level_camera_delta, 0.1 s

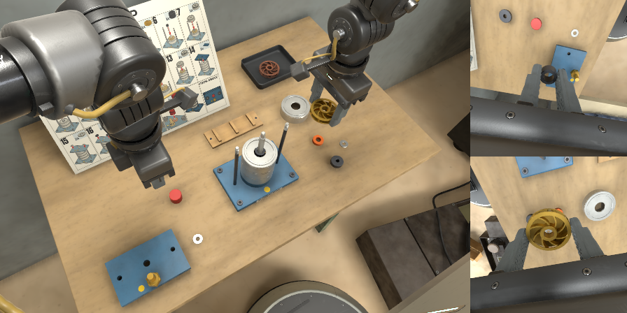R 200 555 428, 0 100 0, -50 0 87, 57. L -120 516 254, 0 100 0, 50 0 -87, 21. Camera 739, 2 87 49, 100 -3 0

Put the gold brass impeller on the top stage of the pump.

R459473479500500500489 L500500500500500500489
